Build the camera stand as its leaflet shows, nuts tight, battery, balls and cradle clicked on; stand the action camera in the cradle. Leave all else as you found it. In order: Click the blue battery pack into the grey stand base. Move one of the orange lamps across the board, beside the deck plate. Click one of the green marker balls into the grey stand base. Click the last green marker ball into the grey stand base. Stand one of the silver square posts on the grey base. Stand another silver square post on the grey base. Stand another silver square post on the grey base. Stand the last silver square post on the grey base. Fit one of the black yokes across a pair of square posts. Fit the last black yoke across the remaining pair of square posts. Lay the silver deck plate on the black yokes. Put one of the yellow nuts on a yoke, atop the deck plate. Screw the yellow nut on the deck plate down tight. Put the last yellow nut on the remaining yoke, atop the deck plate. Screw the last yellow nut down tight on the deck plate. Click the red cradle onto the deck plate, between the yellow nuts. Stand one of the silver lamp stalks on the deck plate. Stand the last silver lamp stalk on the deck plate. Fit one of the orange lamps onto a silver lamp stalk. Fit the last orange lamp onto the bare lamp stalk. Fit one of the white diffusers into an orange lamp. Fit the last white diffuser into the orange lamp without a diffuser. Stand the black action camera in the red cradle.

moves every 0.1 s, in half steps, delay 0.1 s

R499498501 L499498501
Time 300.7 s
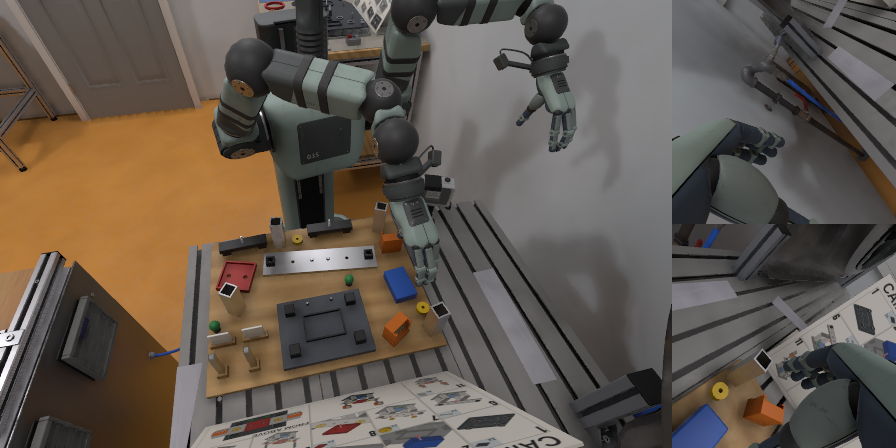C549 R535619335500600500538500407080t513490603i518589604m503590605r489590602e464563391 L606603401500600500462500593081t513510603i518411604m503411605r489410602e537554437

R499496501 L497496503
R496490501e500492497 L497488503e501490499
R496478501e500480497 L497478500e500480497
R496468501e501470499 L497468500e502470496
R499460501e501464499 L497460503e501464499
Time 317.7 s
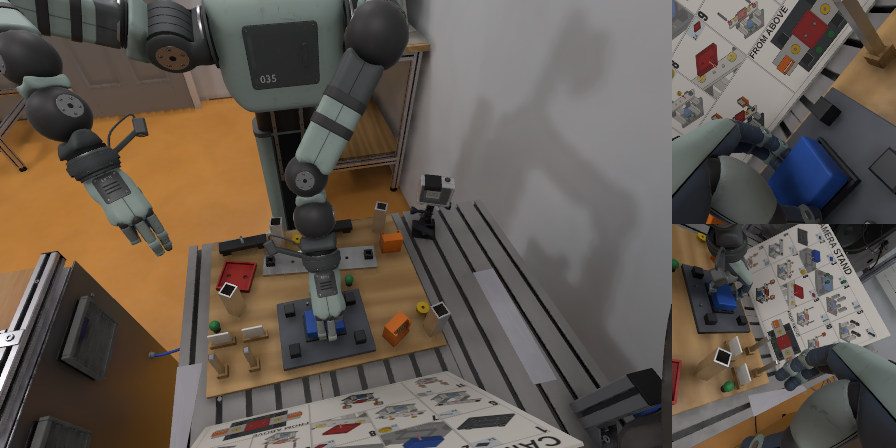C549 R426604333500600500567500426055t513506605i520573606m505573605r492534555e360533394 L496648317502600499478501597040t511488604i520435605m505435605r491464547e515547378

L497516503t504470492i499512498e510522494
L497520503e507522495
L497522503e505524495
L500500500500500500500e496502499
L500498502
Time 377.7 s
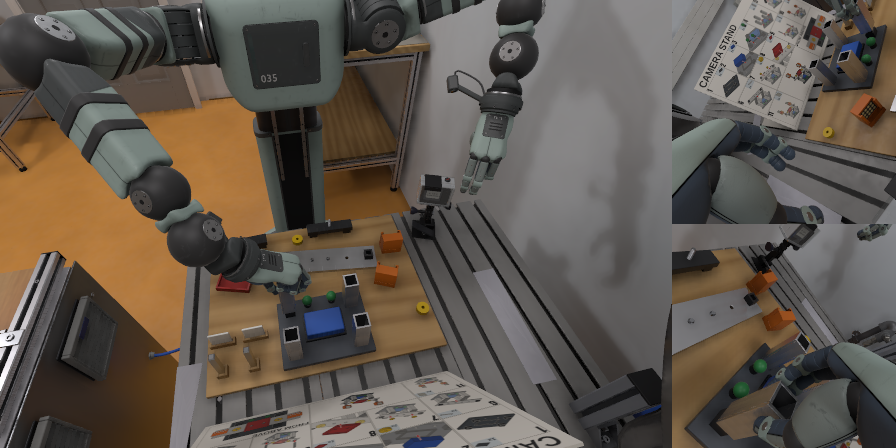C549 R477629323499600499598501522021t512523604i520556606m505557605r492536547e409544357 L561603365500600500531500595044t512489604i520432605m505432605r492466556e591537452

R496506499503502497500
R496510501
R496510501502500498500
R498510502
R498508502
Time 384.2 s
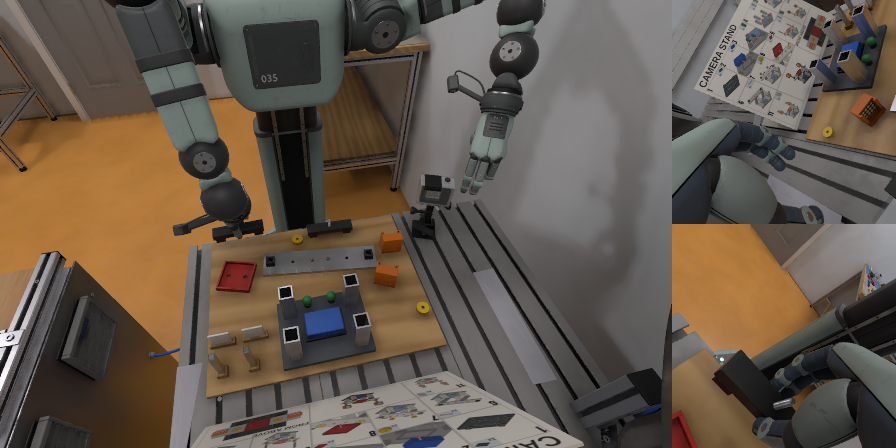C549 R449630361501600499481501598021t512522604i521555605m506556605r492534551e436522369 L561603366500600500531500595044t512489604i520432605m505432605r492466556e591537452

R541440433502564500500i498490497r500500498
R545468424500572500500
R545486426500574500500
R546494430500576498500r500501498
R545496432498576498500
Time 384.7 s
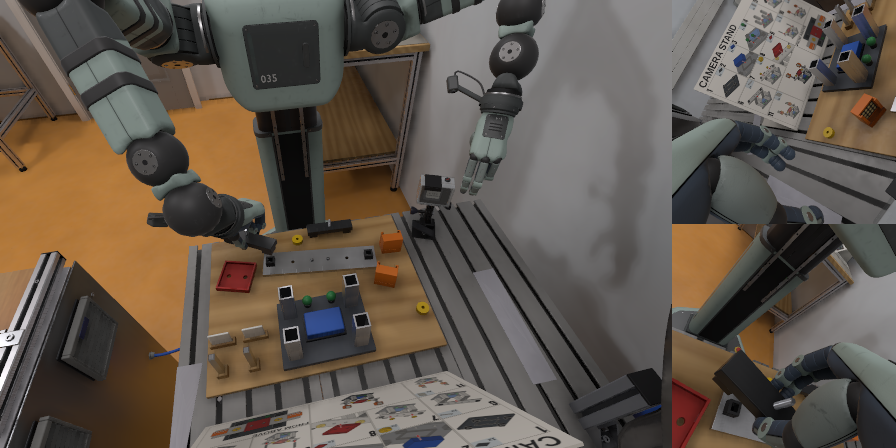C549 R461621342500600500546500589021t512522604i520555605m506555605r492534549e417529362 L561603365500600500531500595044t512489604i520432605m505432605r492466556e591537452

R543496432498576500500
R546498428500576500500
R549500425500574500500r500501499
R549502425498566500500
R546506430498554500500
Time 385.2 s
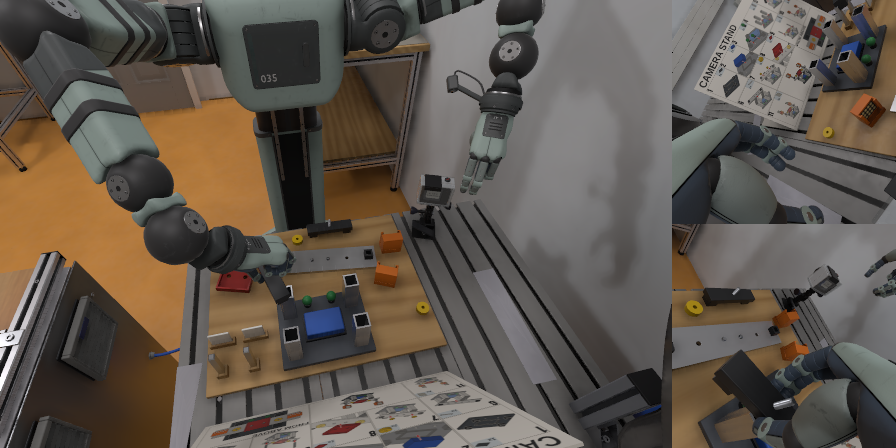C549 R474621321500600500592500539021t512522604i520555605m506555605r492535547e412539358 L561603365500600500531500595044t512489604i520432605m505432605r492466556e591537452

R533510452498534500500
R520514474498518500500
R508510490
hold
hold
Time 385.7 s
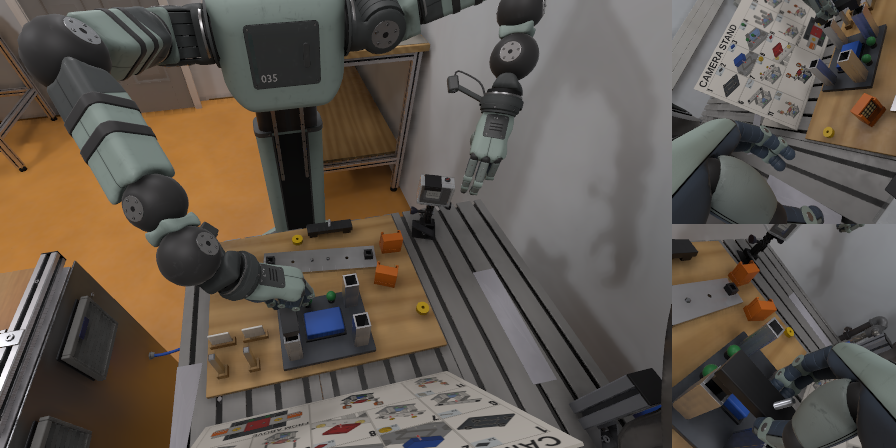C549 R480624313500600499597500522021t512522604i520555605m506555605r492535547e416544356 L561603365500600500531500595044t512489604i520432605m505432605r492466556e591537452

hold
hold
R498502502498502500500
R496508501
R496510501498502502500
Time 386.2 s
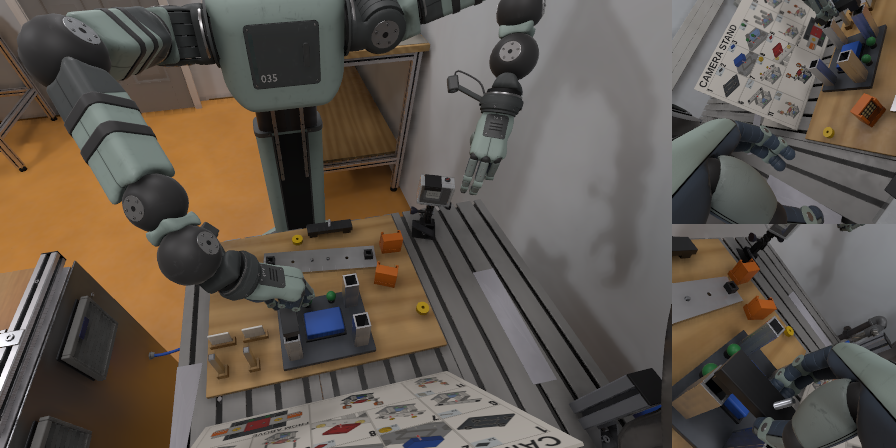C549 R480625313500600498598501522021t512522604i520555605m506555605r492535547e416544356 L561603365500600500531500595044t512489604i520432605m505432605r492466556e591537452

R496510501498502502500
R498508502
R498508502
R498508502
R498510502
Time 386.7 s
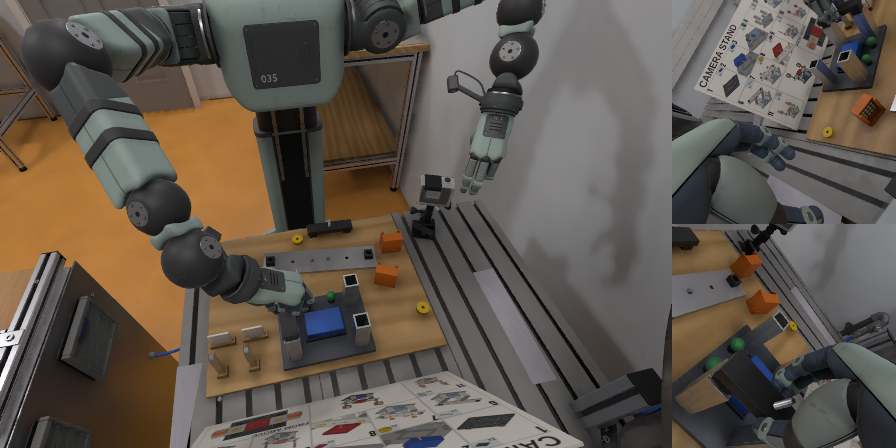C549 R479628313499600497598502521020t512522604i520555605m506556605r492535547e416545356 L561603365500600500531500595044t512489604i520432605m505432605r492466556e591537452

R498510502
R498508502
R498506502
R499508504t503519494m499490496r500501500
R499508504
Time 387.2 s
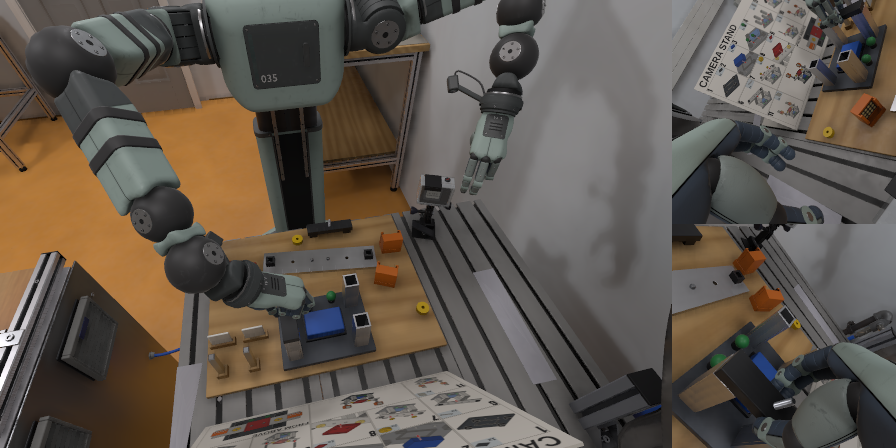C549 R480630313499600497598501521020t513522604i520555605m506555605r492536547e417547355 L561603365500600500531500595044t512489604i520432605m505432605r492466556e591537452

R497508503
hold
R498498502
hold
hold
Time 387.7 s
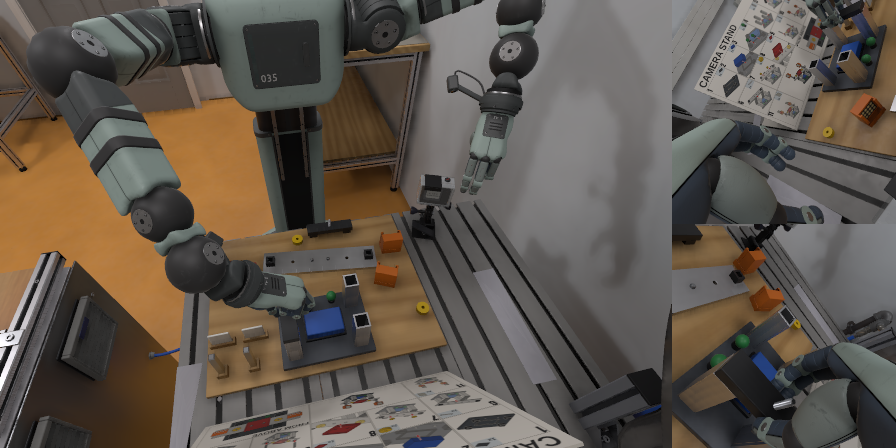C549 R480630313499600497598502521020t513522604i520555605m506555605r492536547e417547355 L561603365500600500531500595044t512489604i520432605m505432605r492466556e591537452

hold
hold
hold
Rt501510498i500495499m499495499
R497500503t499500500i500499500m500499500
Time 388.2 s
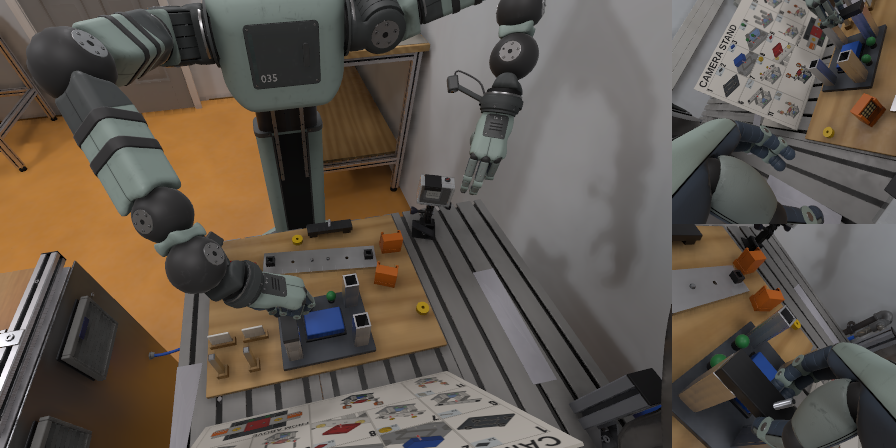C549 R480630313499600497598502521021t513522604i520555605m505555605r492536547e417547355 L561603365500600500531500595044t512489604i520432605m505432605r492466556e591537452

Rt500499500i500501500m500501500
hold
Rt501500500i500501500m500501500
Rt501499500i500501500m500501500
Rt500498500i500503500m500502500
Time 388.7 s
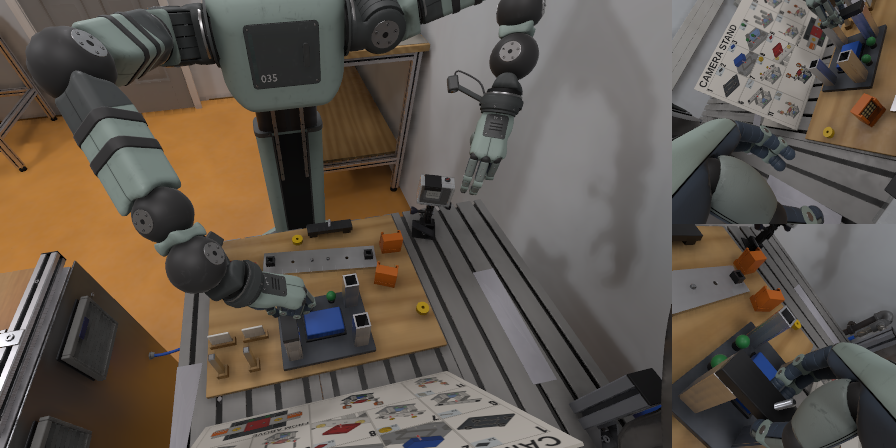C549 R479630313499600497598502521025t513519605i520557605m505557605r492536547e417547355 L561603365500600500531500595044t512489604i520432605m505432605r492466556e591537452

Rm500502500
R499486504t500498500i500503500m500503500r500500501
R500464508t500496500i500505500m500505500r500499504
R505456534497484497500t500497500r500497505
R514468577495460497500r500498506
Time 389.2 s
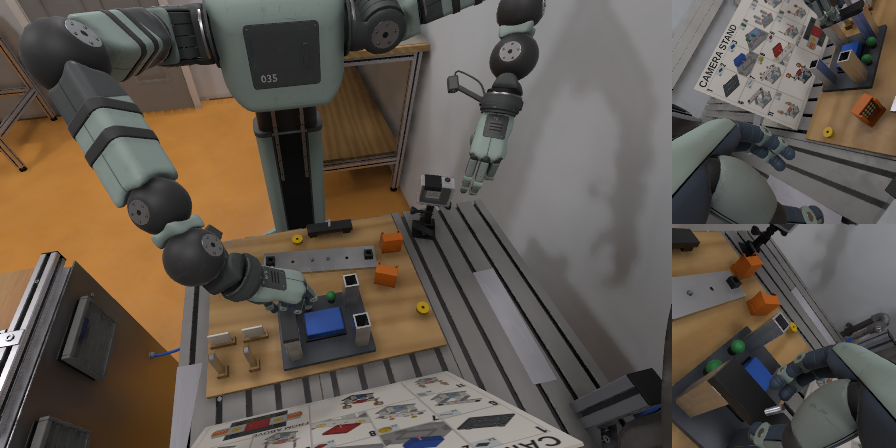C549 R480625316500600496597501525034t513516604i520563605m506562605r492535550e415542357 L561603365500600500531500595044t512489604i520432605m505432605r492466556e591537452

R519486600493442496500t500499500m500502500
R521504603491434496500t500498500i500502500m500503500r500500504
R520514596491430492500
R519518590492428490500
R516518587494426490500
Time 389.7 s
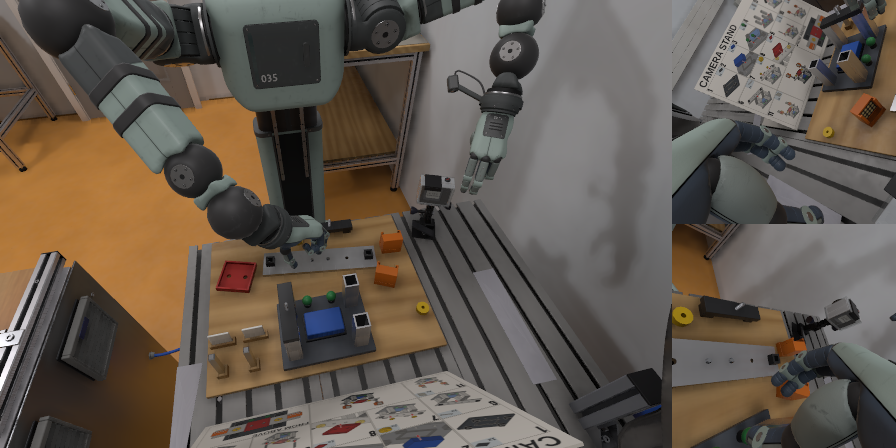C549 R487626342510599491564501577039t513514604i520565605m506566605r492534555e423534360 L561603365500600500531500595044t512489604i520432605m505432605r492466556e591537452

R516518587494426490500
R517520590496428489500e557500510
R519522594498428489500e563504512
R519528592500434490500
R518536586500444490500
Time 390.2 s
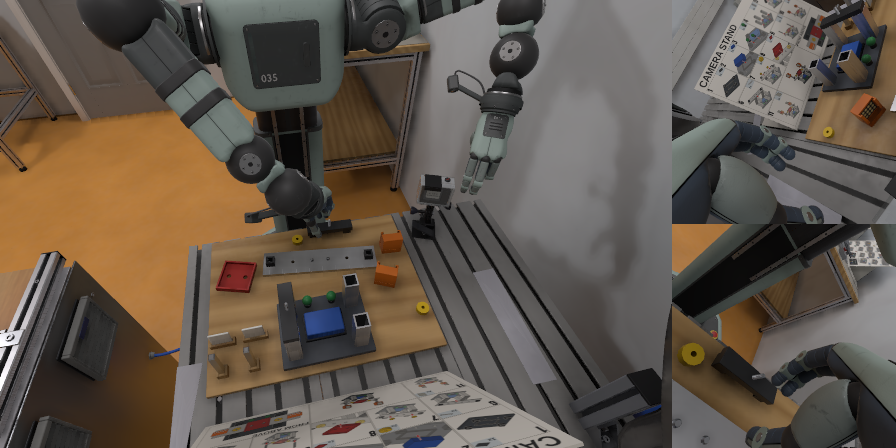C549 R493632367523597499501501600039t513513604i520565605m506566605r492534555e440533363 L561603365500600500531500595044t512489604i520432605m505432605r492466556e591537452

R512540566501462494500
R506536536500482498500
R501526513500494498500
R497512505
hold
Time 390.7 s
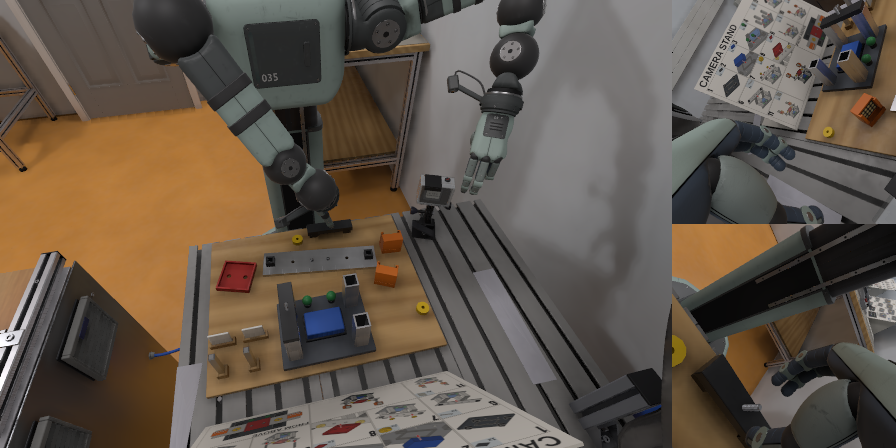C549 R495640376526596504482500598039t513513604i520565605m506566605r492534555e448538365 L561603365500600500531500595044t512489604i520432605m505432605r492466556e591537452

hold
hold
R498508500
R498520498498500500500
R500532498
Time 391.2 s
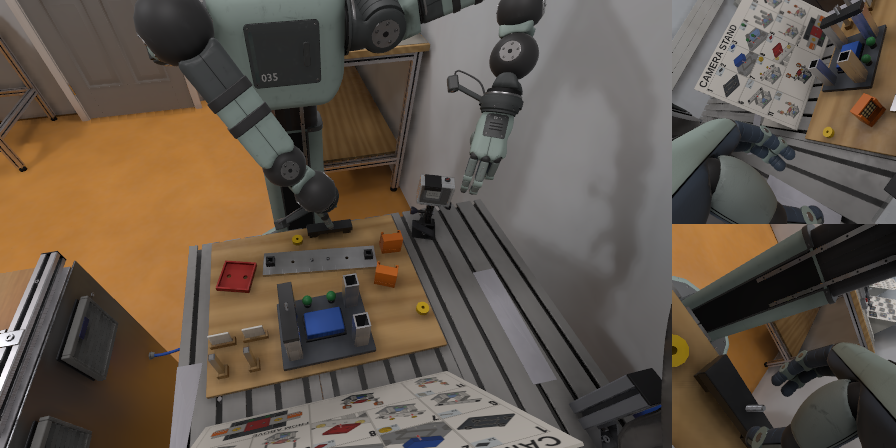C549 R495642376526596504482501598039t513513604i520565605m506566605r492534555e449539365 L561603365500600500531500595044t512489604i520432605m505432605r492466556e591537452

R500536500t500502500i500498500m500498500
R498530502t500506500i500494500m500495500
R498518502t500509500i500491500m500492500
R498508502t500510500i500494500m500490500
Rt500504500i500494500m500495500
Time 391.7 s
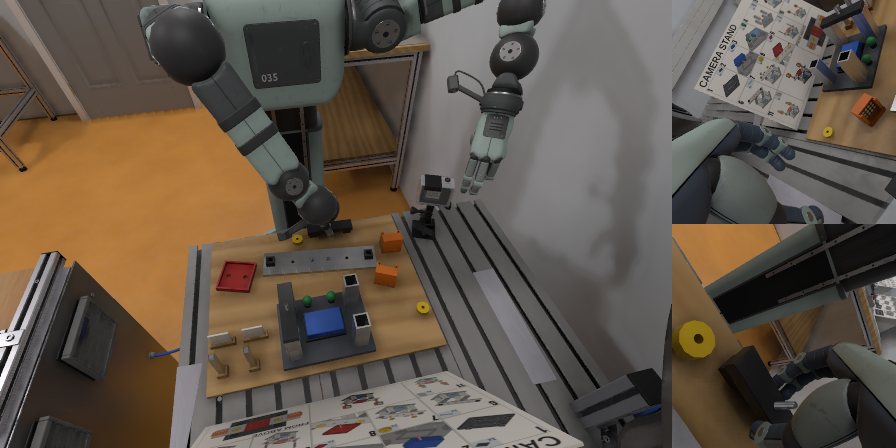C549 R496649376526596504482501598024t513521605i520558606m506558605r492534555e451545364 L561603365500600500531500595044t512489604i520432605m505432605r492466556e591537452

Rt500499500i500499500m500495500
Rt500506498i499496499m500497499r500500499
R498496502t501515496i499493498m499494498r500500497
R498484502t502522493i498490497m499493496
R498464502t502520494m499492496
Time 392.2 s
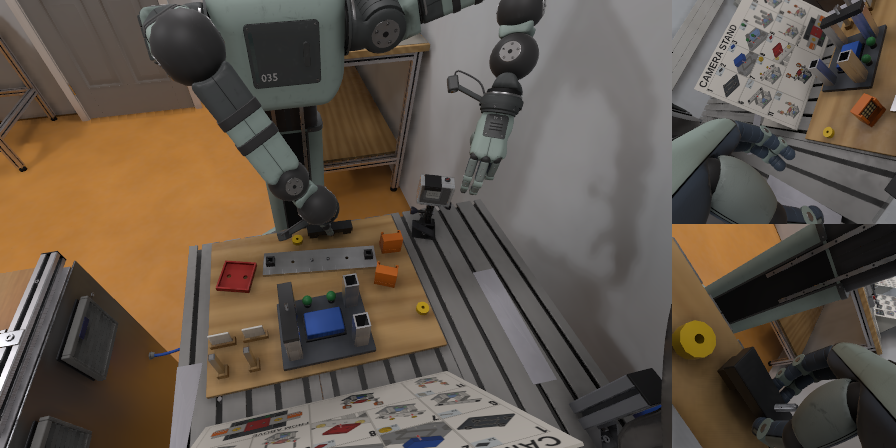C549 R496648376526596503482501598021t513522604i520556605m505556605r492534553e451544364 L561603365500600500531500595044t512489604i520432605m505432605r492466556e591537452

R498436502t502520494i499489497m500491496r500500498
R498412498500504500500t502519494m500491497r500500498
R505406477500522500500r500500498
R511412451500542500500
R515438430500558498500r500500498e429490480
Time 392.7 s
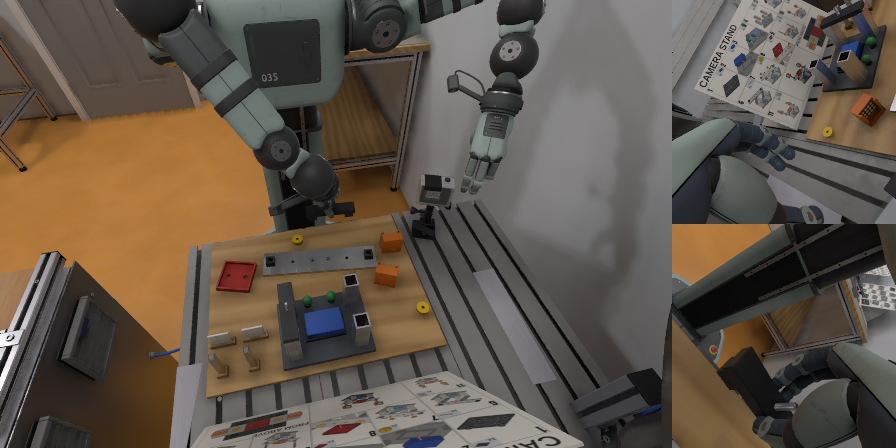C549 R497626370526597499499502600021t513523604i521556605m505556605r492534551e441530366 L561603366500600500531500595044t512489604i520432605m505432605r492466556e591537452

R518464418500568498500
R518482418502574500500
R519490422500574500500r500501498
R520496427498572500500
R518498424498572500500
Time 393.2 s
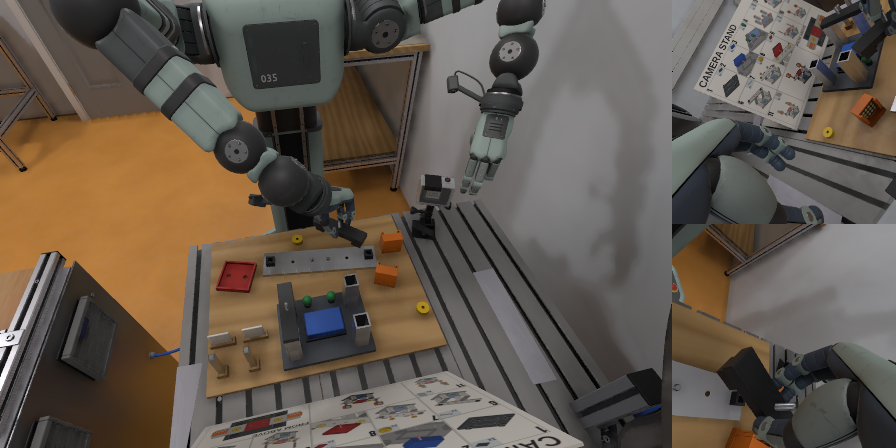C549 R502621348520596483562501578021t513523604i521556605m505556605r492535548e428532361 L561603365500600500531500595044t512489604i520432605m505432605r492466556e591537452

R520496418500572498500
R518498416500570498500r500501499
R519502414498564500500
R519504422498552500500e518530492
R514508446498532500500
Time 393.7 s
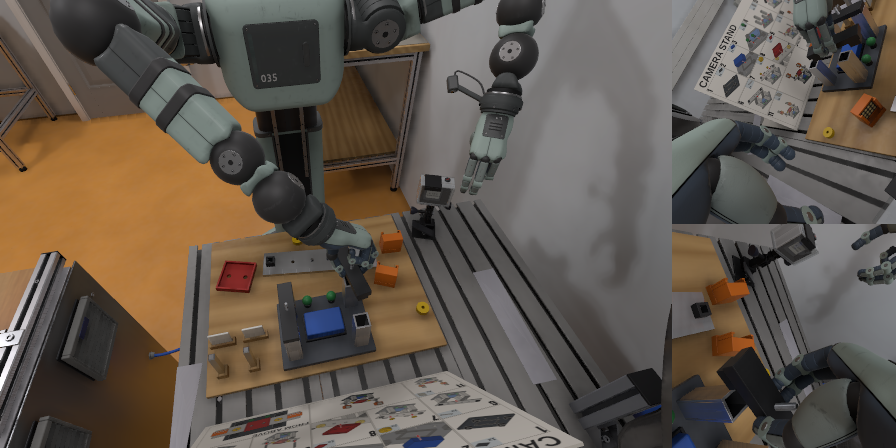C549 R508622324507596474596500528021t513523604i521556605m505556605r492536547e429538359 L561603365500600500531500595044t512489604i520432605m505432605r492466556e591537452

R506512471500516500500
R501508488
hold
hold
hold
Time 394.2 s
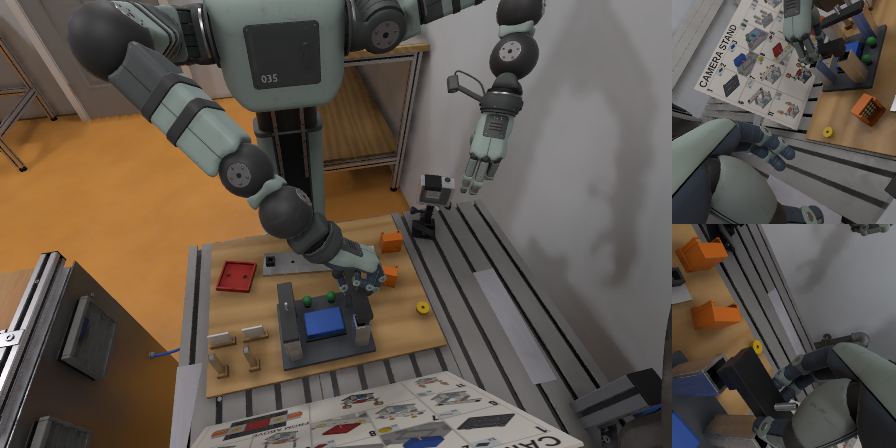C549 R509624320505596474598501521021t513523604i521556605m505556605r492536547e431541358 L561603365500600500531500595044t512489604i520432605m505432605r492466556e591537452

hold
R498502502
R498508502500502500500
R497510503
R499508504502502500500
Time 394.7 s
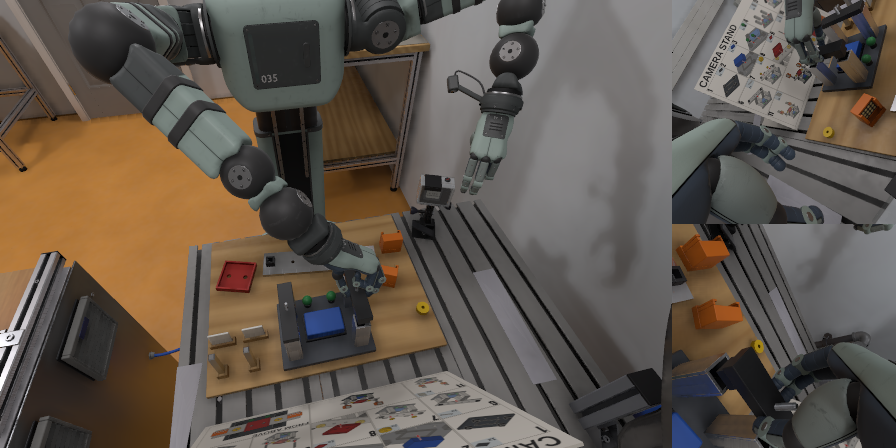C549 R509625320505596474598501520021t513523604i521556605m505556605r492536547e431542358 L561603365500600500531500595044t512489604i520432605m505432605r492466556e591537452

R499508504
R498508502
R496508501
R498508502
R498508502
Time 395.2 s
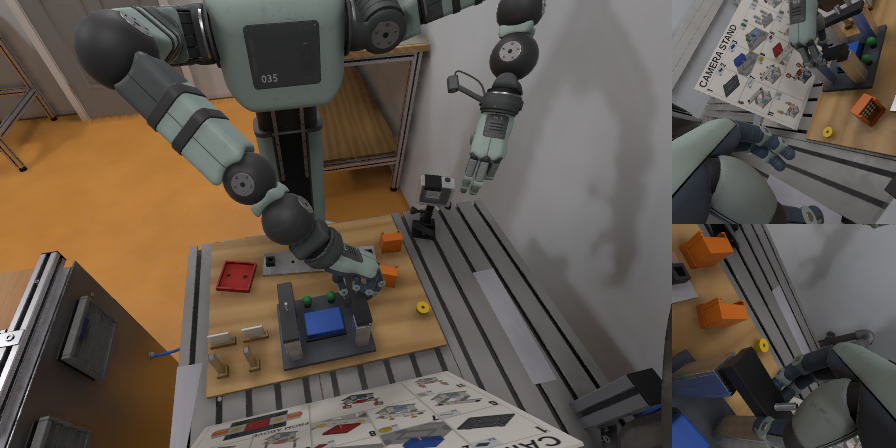C549 R509628320504597475598501520021t513523604i521556605m505556605r492536547e432543358 L561603365500600500531500595044t512489604i520432605m505432605r492466556e591537452

R498508502
R498508502
R498508502
R498508502
R495508503
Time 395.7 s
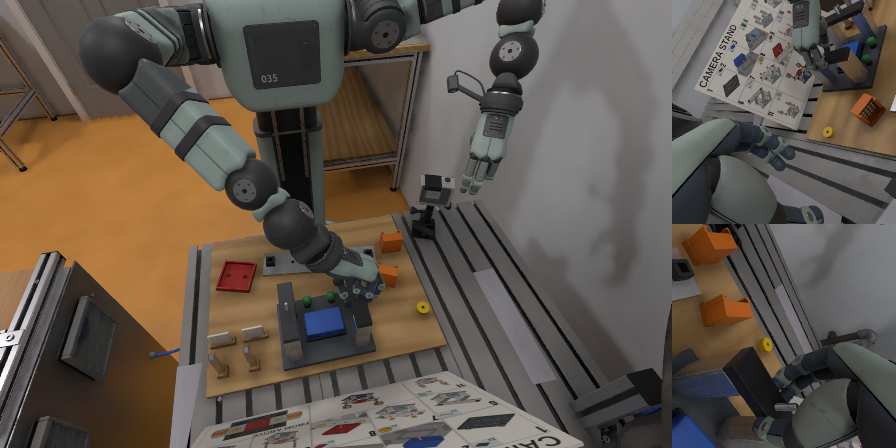C549 R509630320505597474598500520020t512523604i521556605m505556605r492536547e432545357 L561603365500600500531500595044t512489604i520432605m505432605r492466556e591537452

R498498502500500500500
hold
hold
hold
hold
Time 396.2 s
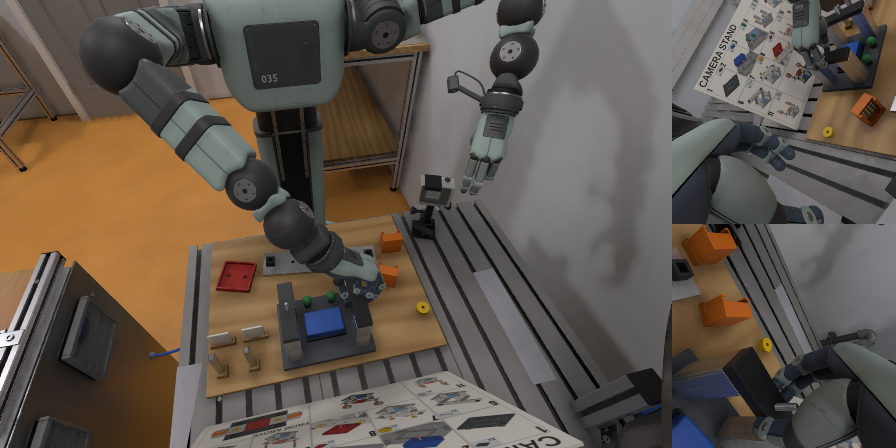C549 R509630320505597475598500520020t512523604i521556605m505556605r492536547e432545357 L561603365500600500531500595044t512489604i520432605m505432605r492466556e591537452

R496500501
Rt502518494i498491497m500492497
Rt501508498i499496499m500496499 L482504500t500504500i500497500m500496500
Rt500499500i501500500m499500500 L460512495500498500500t500507500i500493500m500493500e498496471
Ri501501500m500501500 L434528492500492500500t500510500i500490500m500490500e493484449
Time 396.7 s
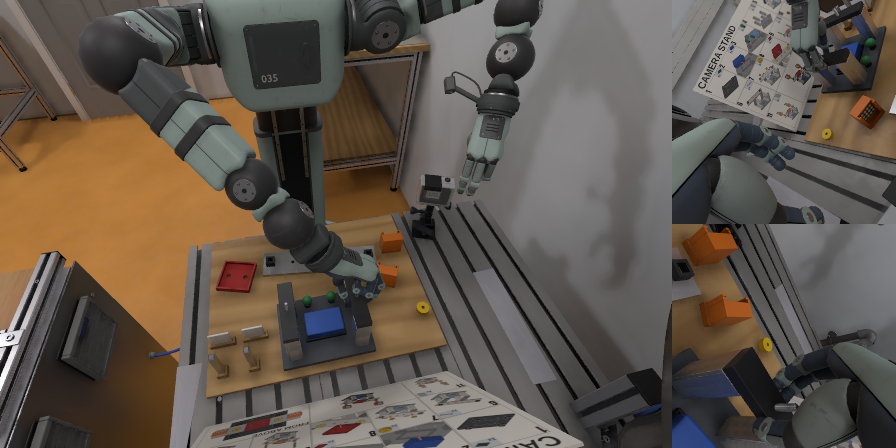C549 R509630320505597474598500520022t512521604i520556605m505556605r492536547e432545357 L557605365500600500530500595050t512492604i520429605m505429605r492466556e591536449

Ri500501500m500501500 L412542489500488500500t500511500i500489500m500490500e476464421
R496500501t501500500i500501500m500501500 L398550488498486500500
Rt500499500i500502500m500502500 L394552487498484500500m500496500
R495482503t500495500i500506500m500506500r500499501 L394552487500482500500
R493458503t500494500i499507500m500507500r500499504 L394554487500480502500
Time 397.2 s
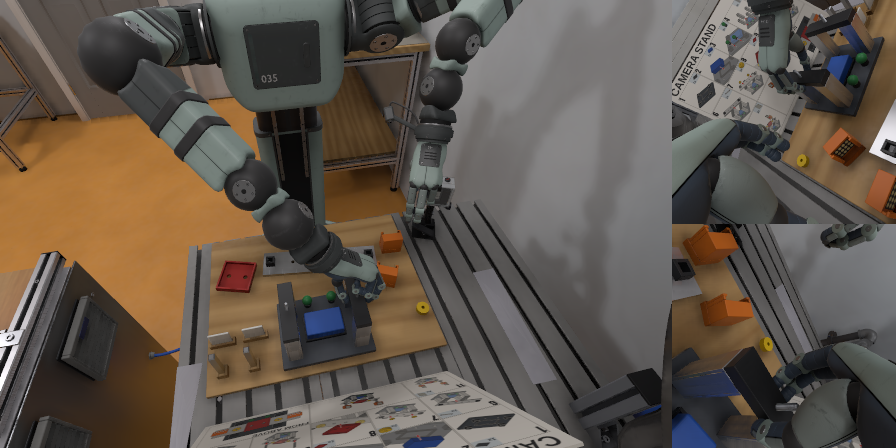C549 R509629320505597475598501520028t512519604i521559605m505560605r492536547e432544358 L532618361501600501516499599072t512503604i520418605m505419605r492466556e577525420

R470438508502508500500t500496500i499505500m500504500 L396552490498478502500
R440430514504518501500t501500500i499500500m500499500r500499505 L395552492498478502500
R412438518506528501500t500498500i500501500m500501500r500499505 L393552491498480502500
R395458520508534502500t500495500i500504500m500505500 L396554490500482500500
R389472521510540500500m500505500r500500503 L406558490500484500500
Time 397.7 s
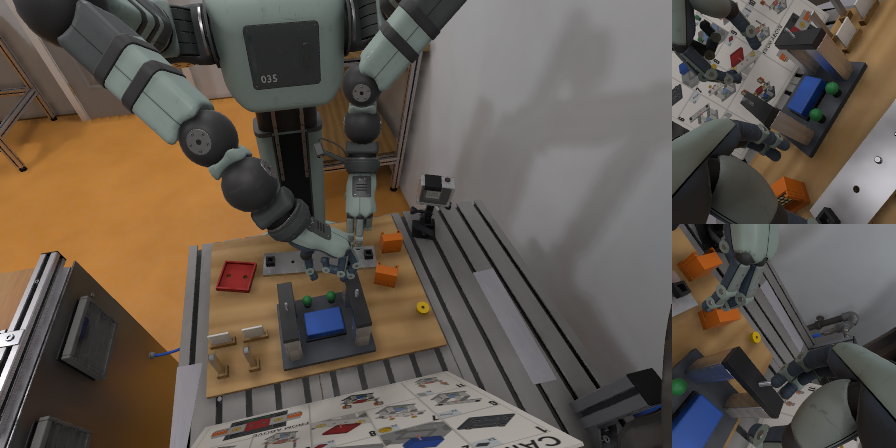C549 R491614323499598478600501500038t512514604i520565605m505565605r492534554e415528363 L504633357500600500497500600072t512503604i520418605m505418605r492466556e537526388

R389478519513542499500e402476528 L420560493500488502500
R391480519511544498500e401484534 L447552497500492502500
R391480519511546498500 L478540499
R391480521511546496500 L496524501
R391480521511546496500
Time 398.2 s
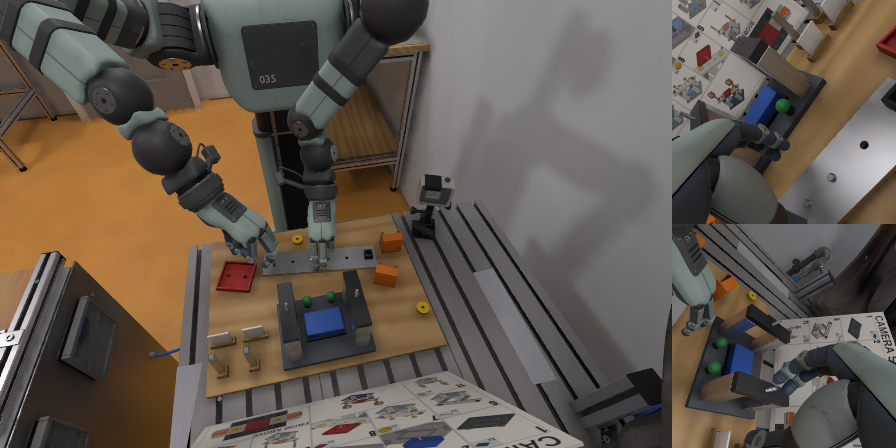C549 R459608328496599490591499459044t512511604i520568605m505568605r492534555e387523374 L491645356500600500490500600072t512503604i520418605m505418605r492466556e520538381

R389480521511544496500
R389480519509540496500
R394482518507534495500
R402482518505528497500e422536565
R425486515504520499500
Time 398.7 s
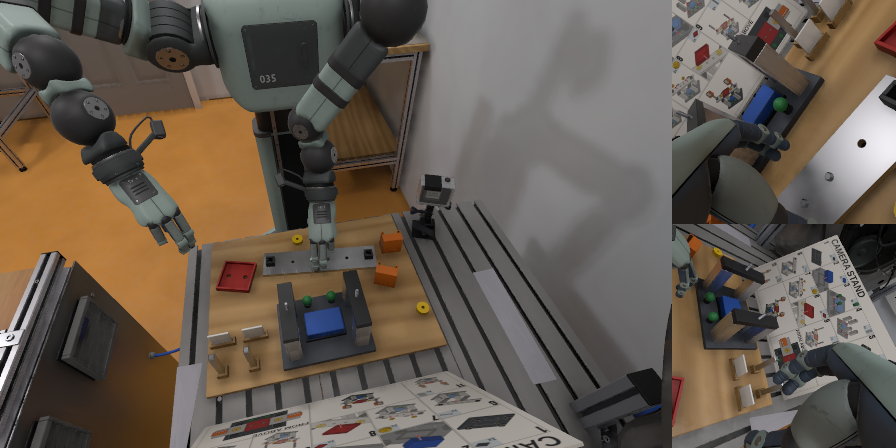C549 R430604334500600499571499429044t512511604i520568605m505568605r492534555e363528393 L491646356500600500491500600072t512503604i520418605m505418605r492466556e520538380

R453490510502510500500e465532531
R476494505e480522516
hold
R500498502
hold
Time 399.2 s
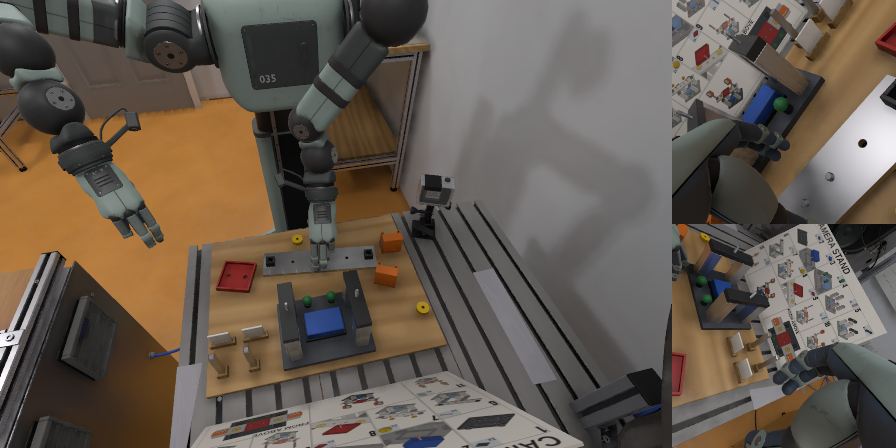C549 R423603335500600500567500426044t512511604i520568605m505568605r492534555e358533398 L492646356500600500490500600072t512503604i520418605m505418605r492466556e520538381

hold
hold
hold
R503496503500502500500 L503500503
hold
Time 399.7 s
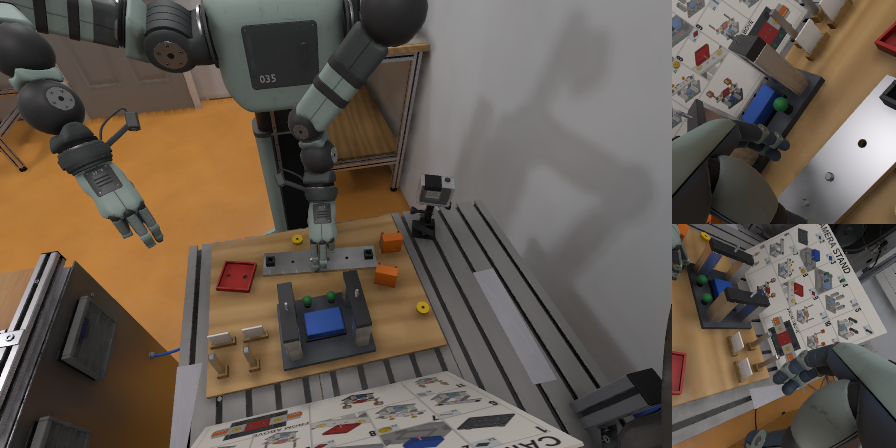C549 R423602335500600500567500426044t512511604i520568605m505568605r492534555e358533398 L492646356500600500491500600072t512503604i520418605m505418605r492466556e520538380

hold
hold
hold
L500502502
L499506504
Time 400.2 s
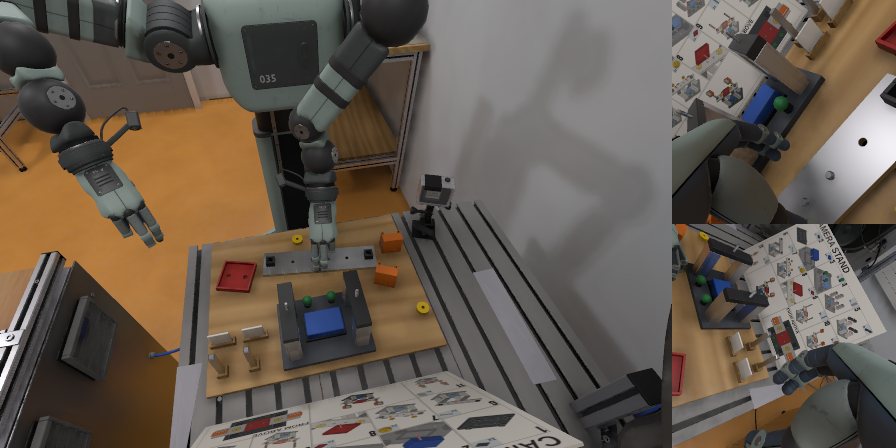C549 R423602335500600500567500426044t512511604i520568605m505568605r492534555e358533398 L492646356500600500491500600072t512503604i520418605m505418605r492466556e520538380

L501510504
L501510504
L502510502
L502510502
L501510504
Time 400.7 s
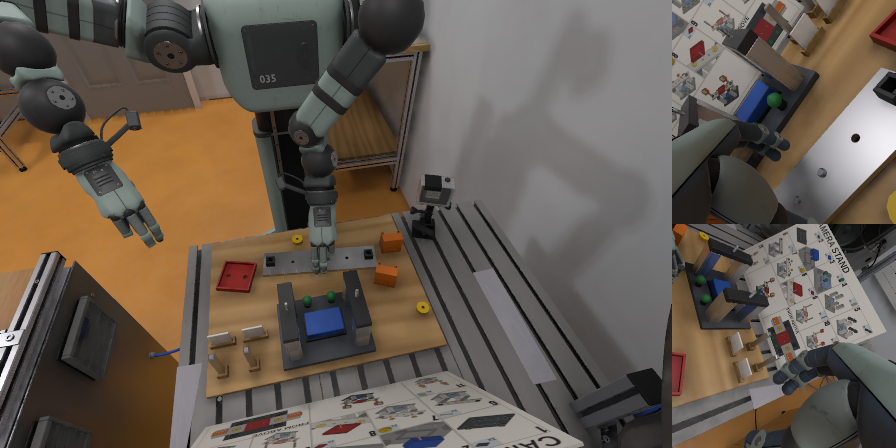C549 R423602335500600500567500426044t512511604i520568605m505568605r492534555e358533398 L491649356500600500491500600072t512503604i520418605m505418605r492466556e519541380

L501510504
L500508502
L500508502
L502510502
L502510502
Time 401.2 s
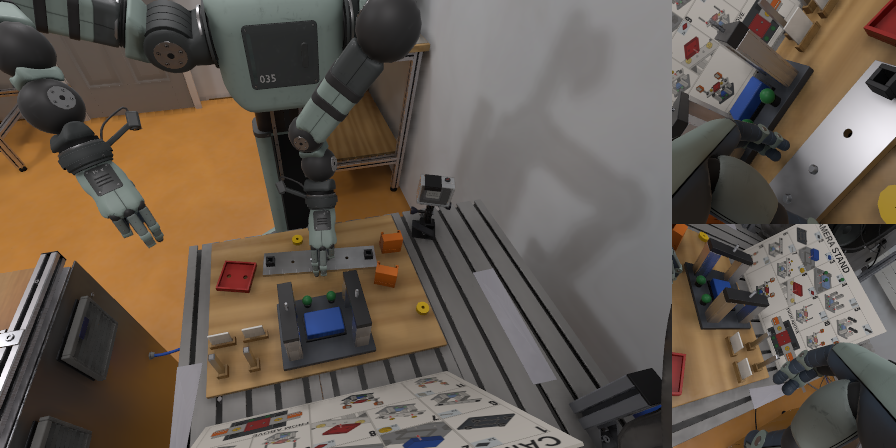C549 R423602335500600500567500426044t512511604i520568605m505568605r492534555e358533398 L491652356500600500491500600072t512503604i520418605m505418605r492466556e518544379

L502510502500498500500e505516495
L502510502e505518495
L502510502e497512497
L502498502
hold
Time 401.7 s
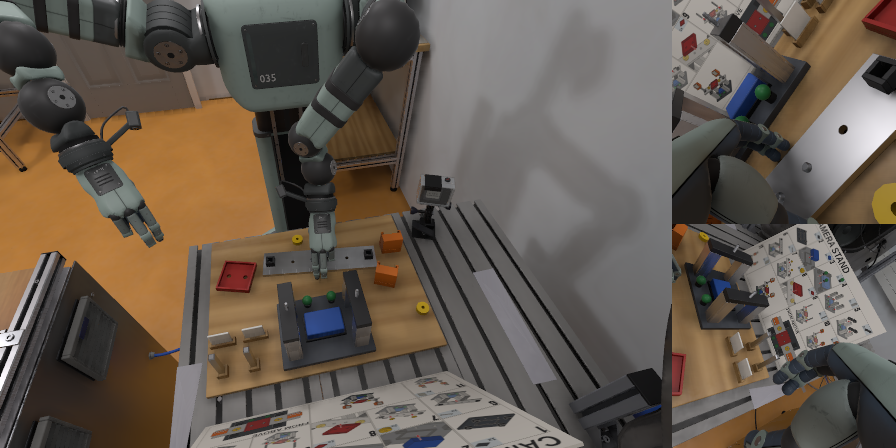C549 R423602335500600500567500426044t512511604i520568605m505568605r492534555e358533398 L491653356500600500490500599072t512503604i520418605m505418605r492466556e518546378

hold
hold
hold
hold
Lt500497500i500502500m500502500
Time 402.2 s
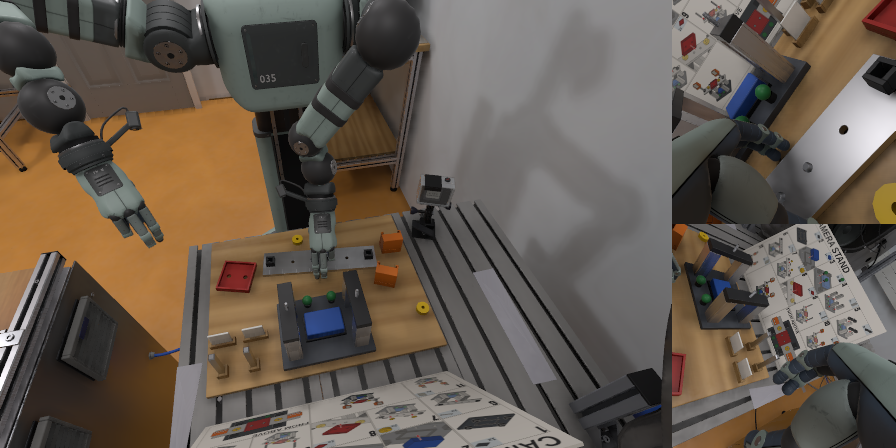C549 R423602335500600500567500426044t512511604i520568605m505568605r492534555e358533398 L491653356500600500490500599072t512503604i520418605m505418605r492466556e519545378

Lt500494500i500504500m500505500
Li500504500
Lt500495500i500504500m500505500
Lt500495500i500504500m500505500
Lt500495500i500504500m500505500
